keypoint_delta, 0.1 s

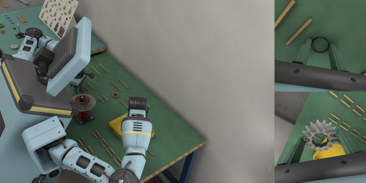R 56 990 837, -1 100 0, -99 -1 14, 74. L -267 1180 1362, -1 100 0, -32 0 -95, 39. Base. Camera 1192, 5 65 76, 100 -7 0

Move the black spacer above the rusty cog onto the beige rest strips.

R500500500489499502511499499 L500500500497500490503500509
